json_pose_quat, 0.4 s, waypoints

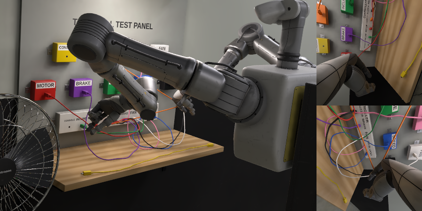R 604 -203 173, -2 -70 -71, 100 -6 3, 15, tips 16 32 135, 17 80 137, 6 47 80, -11 44 71. L 566 325 164, 18 68 -71, -97 25 -1, 9, tips 16 -32 134, 16 -68 135, 7 -47 80, -11 -43 71. Base. Camera -642 1218 588, 70 -69 -21, -69 -72 10
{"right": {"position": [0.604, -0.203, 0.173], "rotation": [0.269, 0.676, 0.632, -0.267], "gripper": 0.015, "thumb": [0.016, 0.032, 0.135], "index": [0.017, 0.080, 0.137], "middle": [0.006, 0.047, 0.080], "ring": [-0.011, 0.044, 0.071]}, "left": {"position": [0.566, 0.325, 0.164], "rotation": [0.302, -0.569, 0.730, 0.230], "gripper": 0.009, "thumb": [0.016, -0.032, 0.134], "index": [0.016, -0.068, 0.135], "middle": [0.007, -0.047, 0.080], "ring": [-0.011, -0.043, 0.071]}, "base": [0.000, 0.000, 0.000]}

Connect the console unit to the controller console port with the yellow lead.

{"right": {"position": [0.585, -0.311, 0.105], "rotation": [0.239, 0.730, 0.567, -0.297], "gripper": 0.008, "thumb": [0.015, 0.032, 0.135], "index": [0.016, 0.068, 0.135], "middle": [0.007, 0.047, 0.080], "ring": [-0.011, 0.044, 0.072]}, "left": {"position": [0.553, 0.299, 0.093], "rotation": [0.304, -0.570, 0.726, 0.235]}, "base": [-0.001, -0.001, -0.005]}
